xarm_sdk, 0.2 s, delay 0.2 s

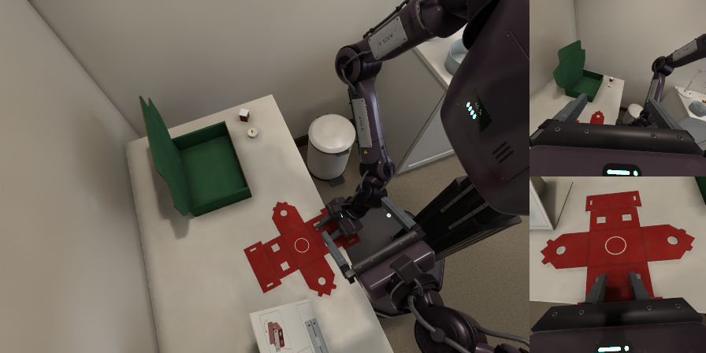R 343 -32 16, 62 17 -76, 27 -96 0, 41. L 349 73 457, 20 -90 -38, -95 -27 14, 110. Base. Camera 494 212 994, -1 -44 -90, -98 19 -9
right.set_servo_cartesian([343.3, -32.3, 16.2, 180.0, -40.2, 15.4])
right.set_gripper_position(316)
left.set_servo_cartesian([349.2, 72.7, 456.7, 159.8, -66.1, -55.6])
left.set_gripper_position(850)
base.move(0.0, 0.0, 0.0)

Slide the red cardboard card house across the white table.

right.set_servo_cartesian([307.1, 6.0, 15.2, 179.9, -39.9, 8.9])
right.set_gripper_position(279)
left.set_servo_cartesian([349.7, 73.8, 456.4, 159.7, -66.1, -55.5])
base.move(0.1, 0.0, 0.0)
